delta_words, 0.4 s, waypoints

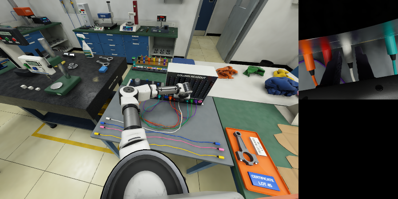R 248 620 559, 8 91 41, 98 0 -19, 24. Base. Camera 678, 0 74 67, 100 0 0

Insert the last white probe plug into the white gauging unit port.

R left 18 up 39 near 30 ccw 6 B500500500
